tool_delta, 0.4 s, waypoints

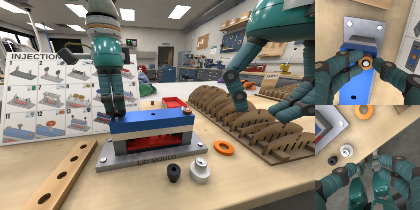R 158 60 148, -1 100 1, 91 1 -41, 30, tips 0 -24 145, 12 23 147, -12 23 147. L -99 103 237, 2 100 -3, -29 3 96, 11, tips 0 15 145, 12 -14 146, -12 -14 146. Base. Head 7 22. Camera 1080, 0 37 93, 100 0 0

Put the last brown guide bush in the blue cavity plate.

R491469507500500501504t500498501i500502500m500502500 L500499500500500500502t500502500i500499500m500498500 B500500500 E500500
